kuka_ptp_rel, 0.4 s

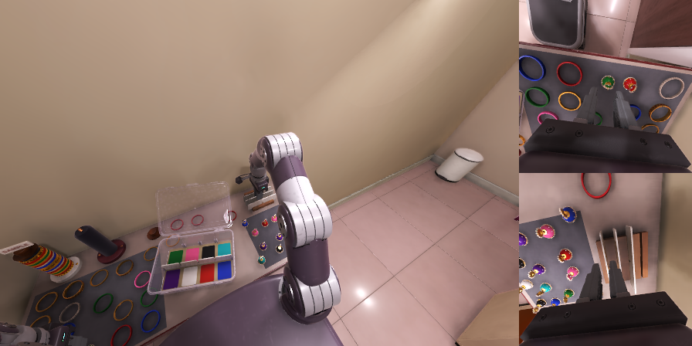R joints 10 34 21 86 1 40 79, 493 -265 947, 0 1 -100, 100 1 0, 17. L joints 52 23 20 121 0 17 -53, 248 429 927, -1 -1 -100, 3 100 -1, 31. Torso joints 736. Base. Camera 16 -35 1615, 64 -32 -70, -44 -90 0

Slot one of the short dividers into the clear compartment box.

R: PTP_REL {A1 0.07, A2 1.04, A3 0.54, A4 -0.38, A5 -0.50, A6 -1.33, A7 0.30}
L: PTP_REL {A1 -0.03, A2 0.02, A3 -0.01, A4 -0.02, A5 -0.03, A6 0.02, A7 0.06}
